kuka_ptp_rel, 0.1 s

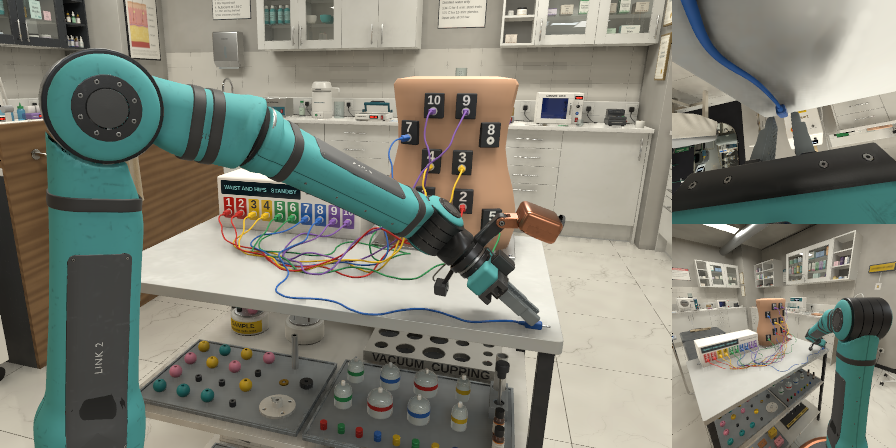R joints 65 1 116 -61 42 89, 230 -675 26, -31 -71 -63, 92 -40 0, 21. Camera -531 -265 411, 96 -10 -27, -10 -100 0

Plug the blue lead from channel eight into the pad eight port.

PTP_REL {A1 0.00, A2 0.03, A3 0.06, A4 -0.10, A5 -0.04, A6 0.13}
